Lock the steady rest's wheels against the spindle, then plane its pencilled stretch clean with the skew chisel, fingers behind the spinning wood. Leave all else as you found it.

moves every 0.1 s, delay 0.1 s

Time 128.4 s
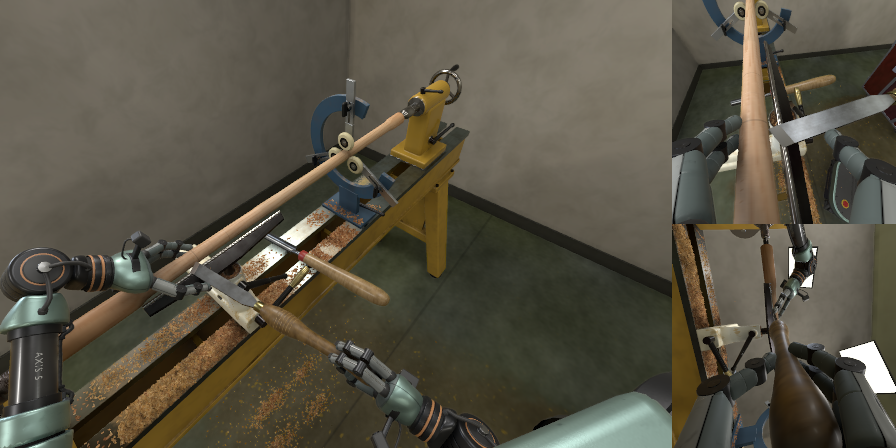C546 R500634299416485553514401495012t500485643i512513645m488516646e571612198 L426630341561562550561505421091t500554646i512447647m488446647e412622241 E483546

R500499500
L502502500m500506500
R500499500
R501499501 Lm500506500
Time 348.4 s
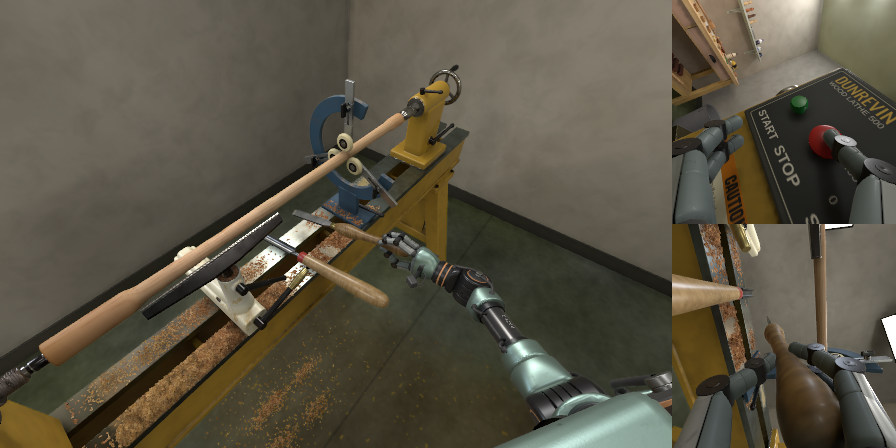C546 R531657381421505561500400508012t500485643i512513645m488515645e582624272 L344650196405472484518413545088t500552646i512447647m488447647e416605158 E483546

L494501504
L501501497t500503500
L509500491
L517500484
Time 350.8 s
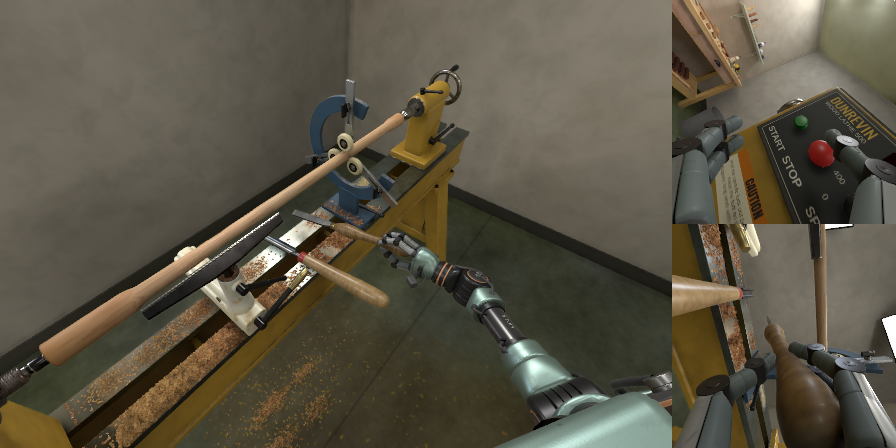C546 R532657380421505561500400508012t500485643i512513645m488515645e583624271 L356650185405474484517413546090t500554645i512447647m488447647e425600151 E483546

hold
R496504501500500501500
R492511505499500501500
R489516507498500501500
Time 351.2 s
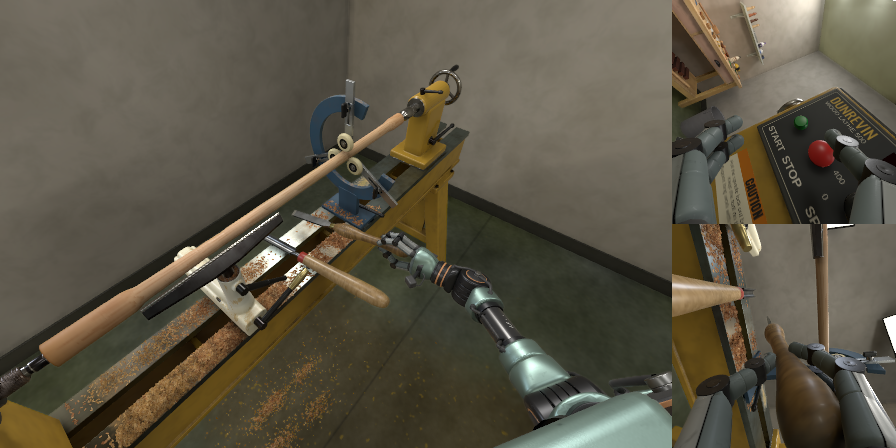C546 R530658381421506561500400509012t500485643i512513645m488515645e582624272 L356650185405474484517413546090t500554645i512447647m488447647e425600151 E483546

R488517509497500500500 L500500500
R488518508497500500500
R489517508497501500500
R492516505497500499500
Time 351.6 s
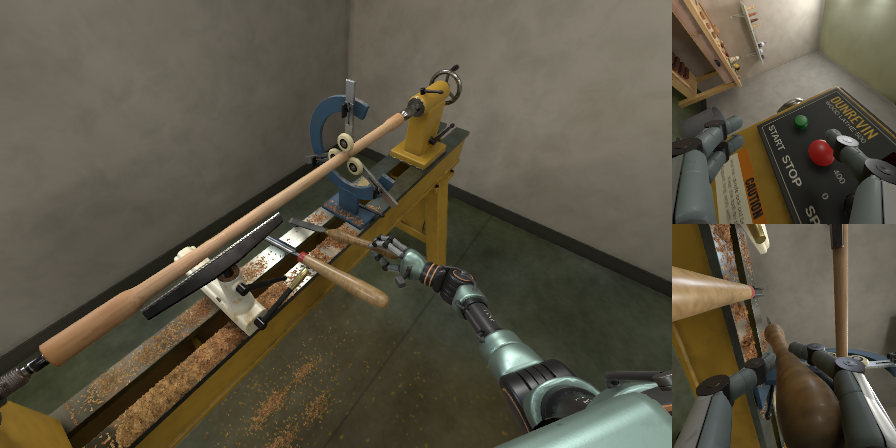C546 R526666385421510561499401514012t500485643i512513645m488515645e575624278 L356650185405474484517413546090t500554645i512447647m488447647e425600151 E483546

R495513502498499498500
R498512500498499498500
R500513499497499497500t500518492
R501514499497499496500
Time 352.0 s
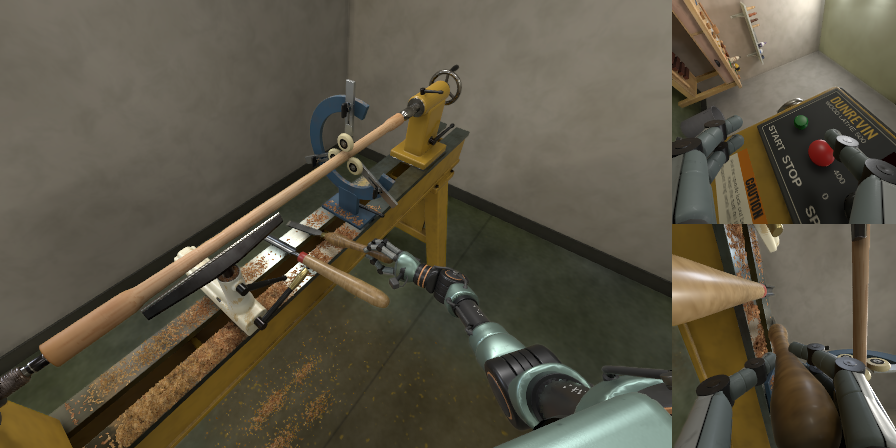C546 R524673386421515560495402519012t500485643i512513645m488515645e570623283 L356650185405474484517413546090t500554645i512447647m488447647e425601151 E483546

R500514499496499495500
R500514500496499495500
R500514500496499495500t500521490i500487494m500482492
R500514500496499496500
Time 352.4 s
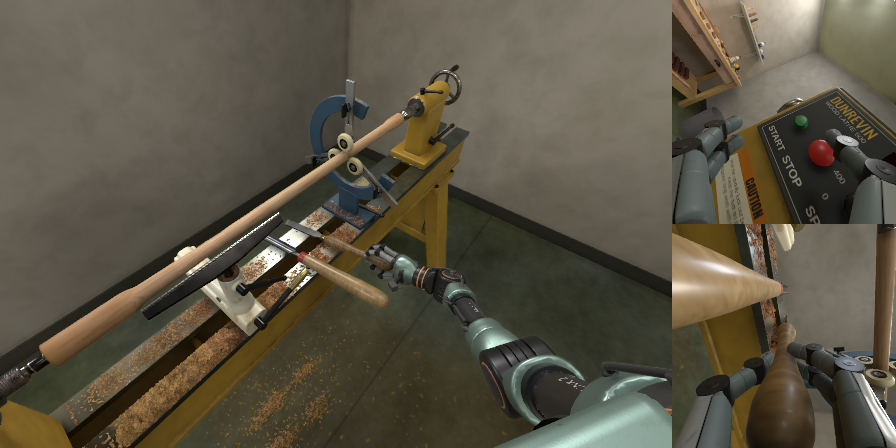C546 R524679386422523557488404524012t500483645i512511644m488514644e569621286 L356650185405474484517413546090t500554645i512447647m488447647e425601151 E483546

R500514499496498496500
R500513500496498495500
R500511500497499496500t500524488i500490496m500484494
R500507500t500519491i500494498m500488496
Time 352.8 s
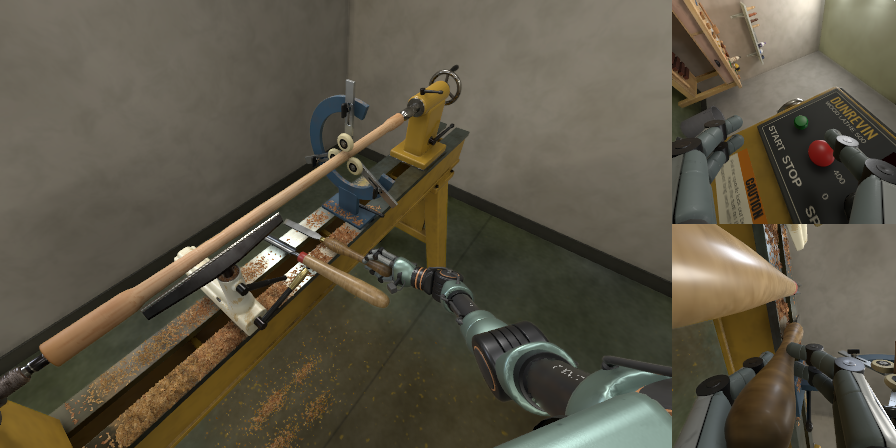C546 R524684387422529555483405527014t500482645i512511643m488514644e566619291 L356650185405474484517413546090t500554645i512447647m488447647e425601151 E483546

Rt500517492m500488496
R501502500498500497500t500516493i500494498m500489496
hold
hold
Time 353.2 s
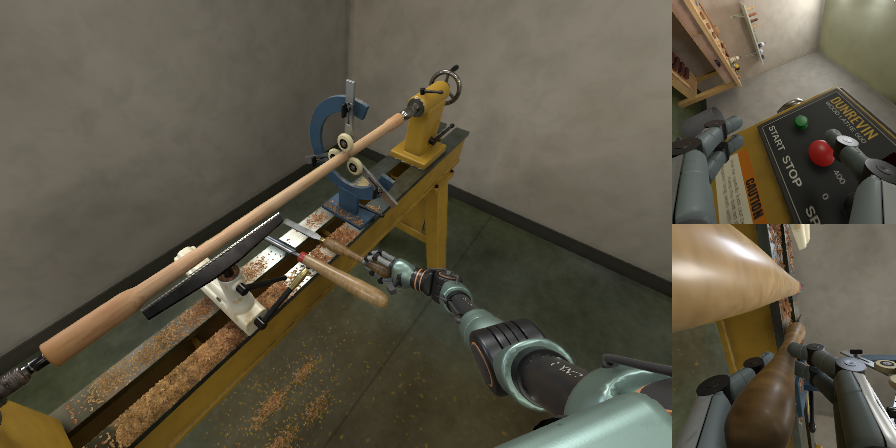C546 R524686386422530555483405528014t500482645i512512644m488515644e566618292 L356650185405474484517413546090t500554645i512447647m488447647e425601151 E483546

Rt500513495i500495499m500490497
Rt500505498i500498499m500496499
Rt500499500i500501500m500501500
Rt500498500i500502500m500502500
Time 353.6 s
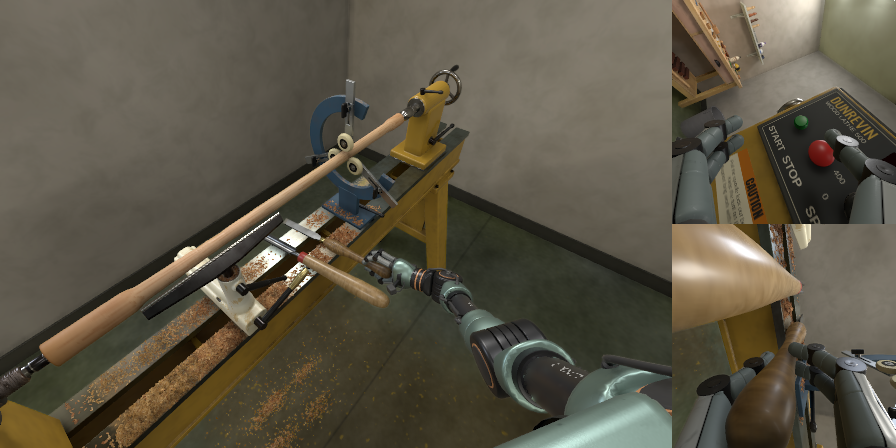C546 R524686386422531555483406528015t500482645i512513644m488516644e566619292 L356650185405474484517413546090t500554645i512447647m488447647e425601151 E483546

Rt500497500i500503500m500503500
Rt500496500i500504500m500504500
Rt500487500i500515502m500514502
Rt500482500i500519502m500518502
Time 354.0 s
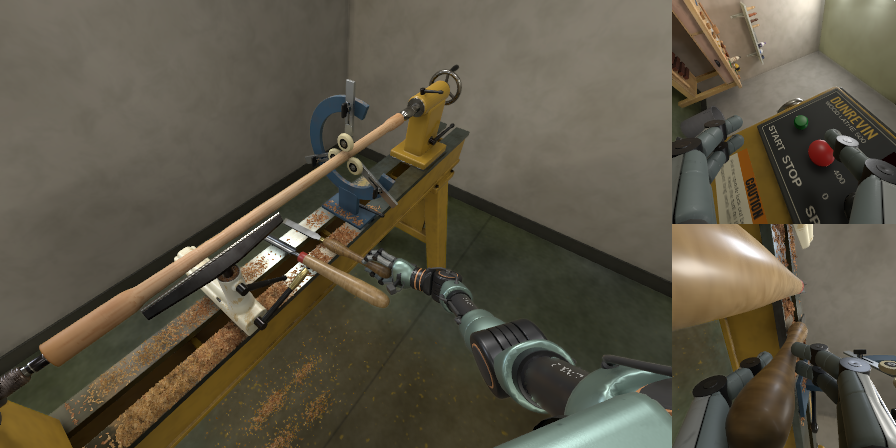C546 R524686386422532554481406529023t500478645i512516644m488519645e566619292 L356650185405474484517413546090t500554645i512447647m488447647e425601151 E483546

Rt500482499i500515502m500513501
Rt500493500
Rt500501500m500501500
hold
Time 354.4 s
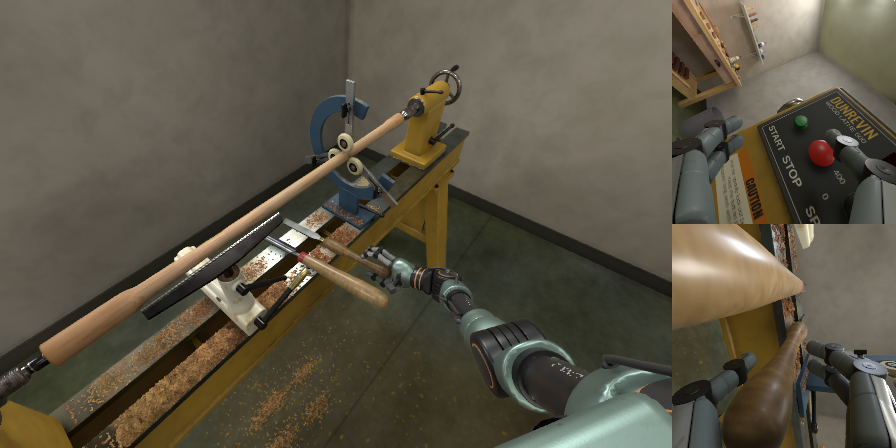C546 R524686387422532554481406529055t500461645i512533646m488534646e566619292 L356650185405474484517413546090t500554645i512447647m488447647e425601151 E483546

Ri500501500
hold
hold
hold
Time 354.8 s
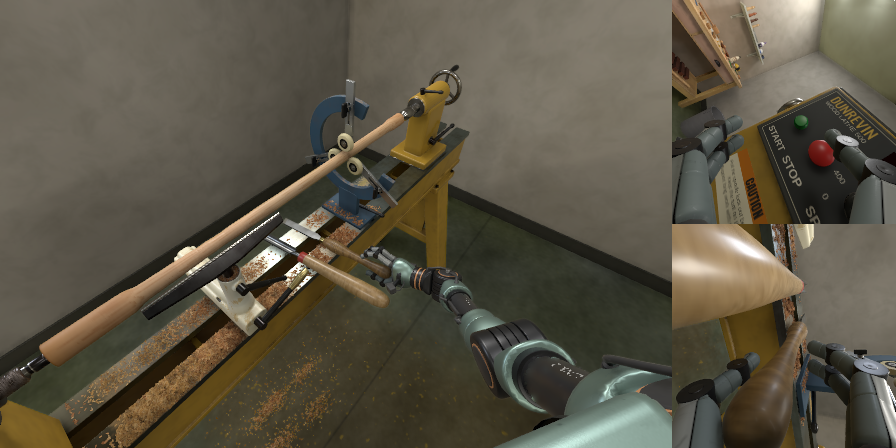C546 R524686387422532554481406529052t500464645i512533646m488534646e566619292 L356650185405474484517413546090t500554645i512447647m488447647e425601151 E483546

hold
hold
hold
R506499495
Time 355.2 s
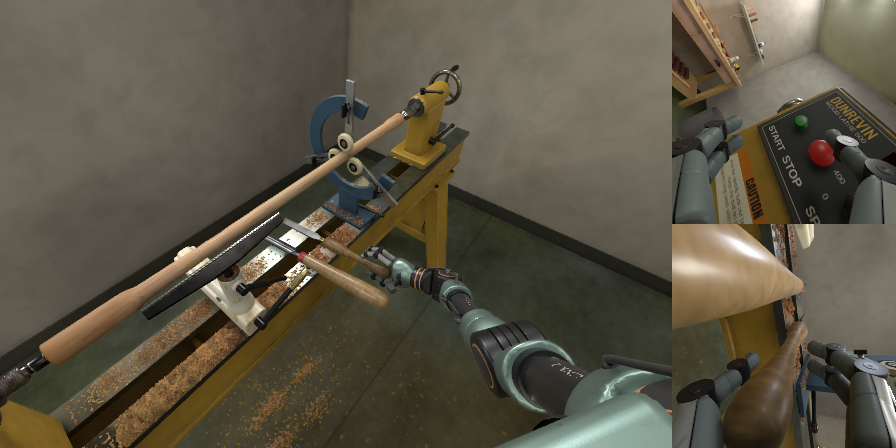C546 R524686387422532554481406529052t500464645i512533646m488534646e566619292 L356650185405474484517413546090t500554645i512447647m488447647e425601151 E483546

R512498490
R517497486
R518496485
R519497485
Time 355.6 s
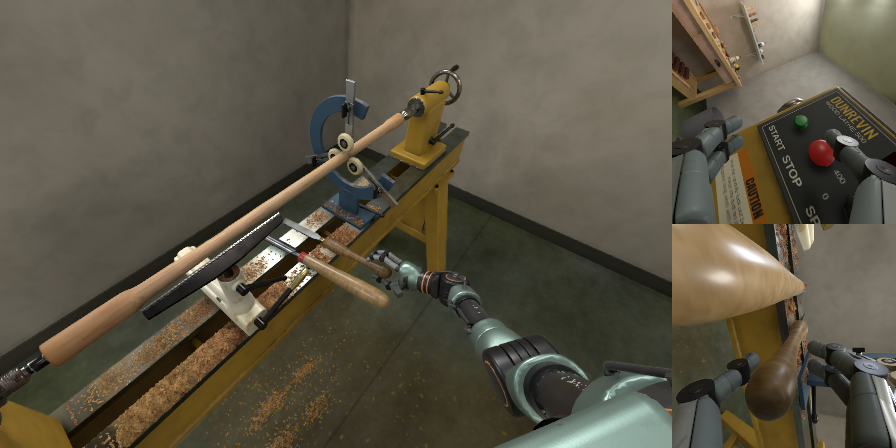C546 R529685383423532554481406529052t500465645i512533646m488534646e570621286 L356650185405474484517413546090t500554645i512447647m488447647e425601151 E483546

R519497484
R519497485
R519497485
R519495486
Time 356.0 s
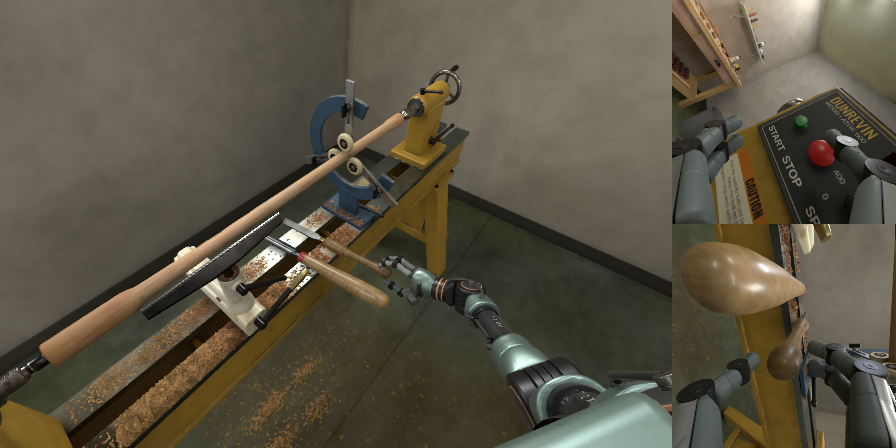C546 R536685377423532554481406529052t500465645i512533646m488534646e577623279 L356650185405474484517413546090t500554645i512447647m488447647e425601151 E483546

R521494485
R524490485
R526487485
R525486487
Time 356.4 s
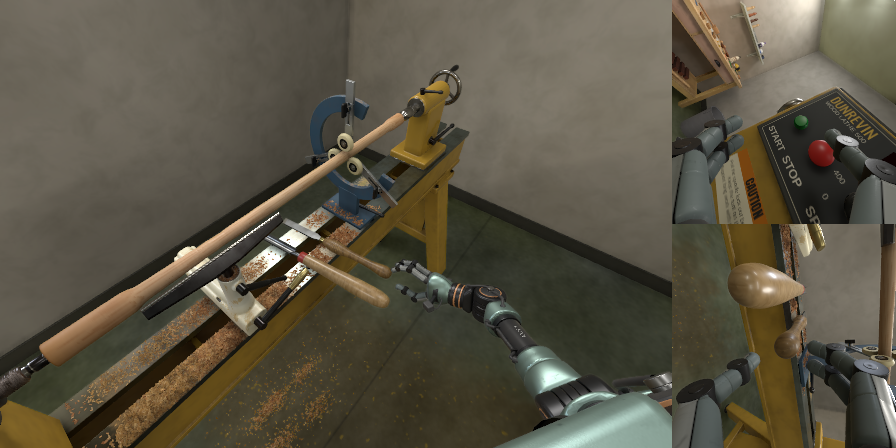C546 R547681370423532554481406529052t500465645i512533646m488534646e588622270 L356650185405474484517413546090t500554645i512447647m488447647e425601151 E483546

R522488489
R513492493
hold
hold
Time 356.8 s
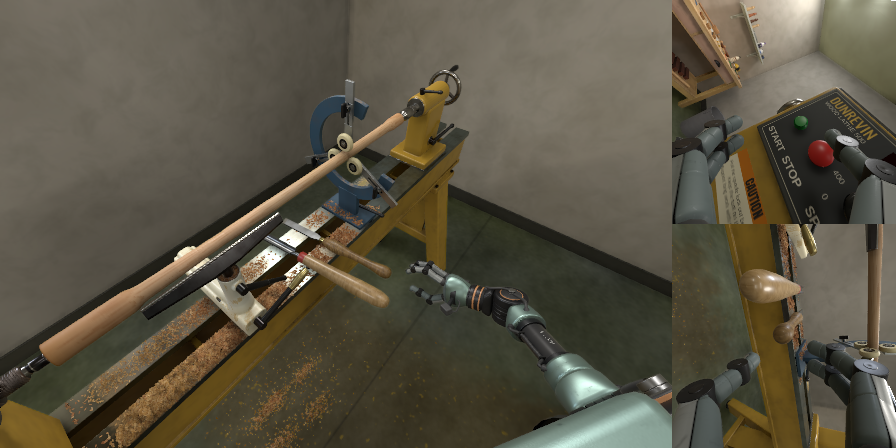C546 R552677367423532554481406529052t500465645i512533646m488534646e594620266 L356650185405474484517413546090t500554645i512447647m488447647e425601151 E483546

hold
R500500500
hold
hold
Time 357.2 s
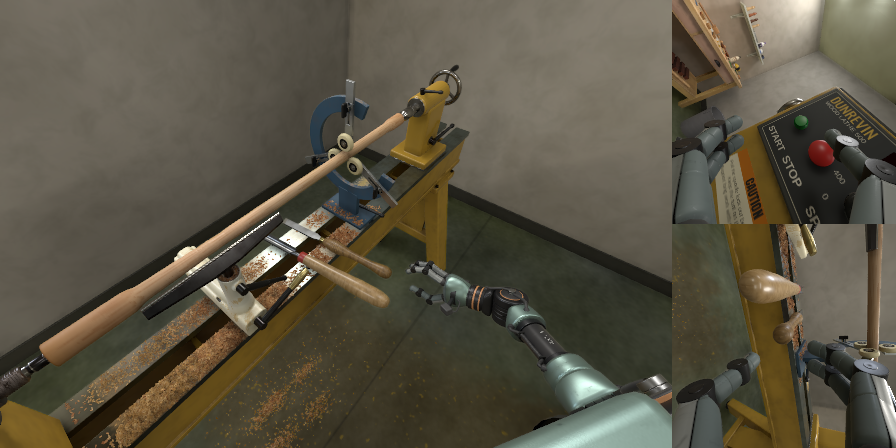C546 R553678367422532554481406529052t500465645i512533646m488534646e594620266 L356650185405474484517413546090t500554645i512447647m488447647e425601151 E483546

hold
hold
hold
hold
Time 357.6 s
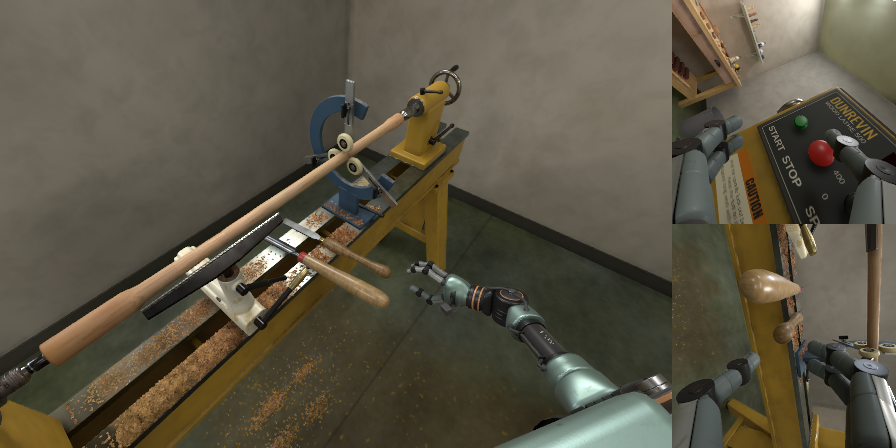C546 R553678367422532554481406529052t500465645i512533646m488534646e594620266 L356650185405474484517413546090t500554645i512447647m488447647e425601151 E483546

hold
hold
hold
hold
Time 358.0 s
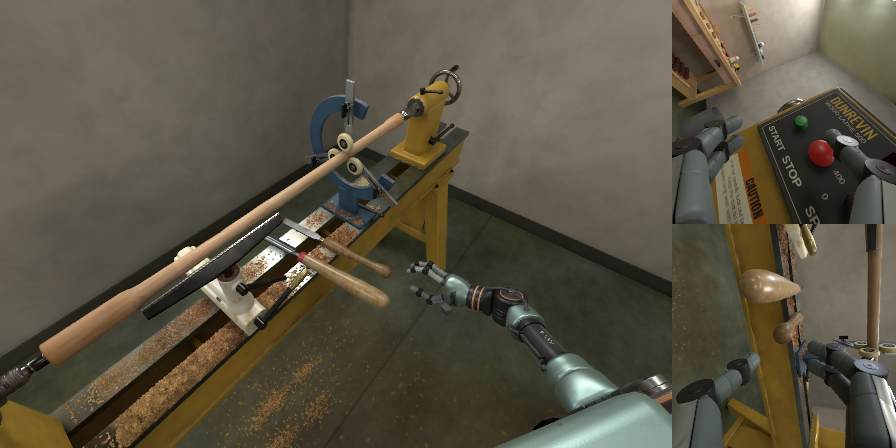C546 R553678367422532554481406529052t500465645i512533646m488534646e594620266 L356650185405474484517413546090t500554645i512447647m488447647e425601151 E483546

hold
hold
hold
hold
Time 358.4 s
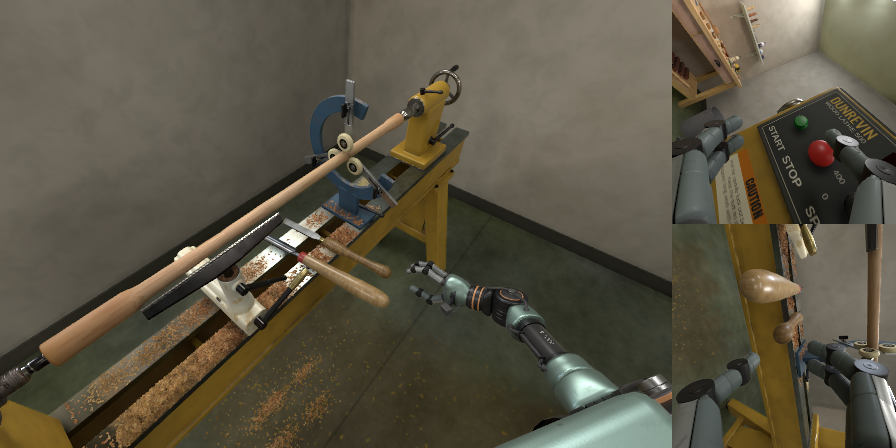C546 R553678367422532554481406529052t500465645i512533646m488534646e594620266 L356650185405474484517413546090t500554645i512447647m488447647e425601151 E483546

done
